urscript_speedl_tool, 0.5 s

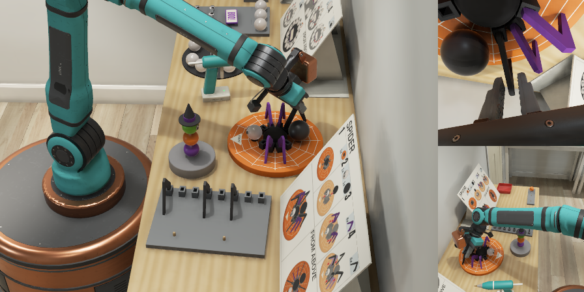R 176 1154 1502, 42 83 37, -67 0 75, 20. Camera 2042, -2 65 76, 100 3 0

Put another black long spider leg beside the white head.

speedl(in_tool([0.015, 0.000, -0.072, -0.02, 0.03, -0.02]), a=5)
rq_move(209)
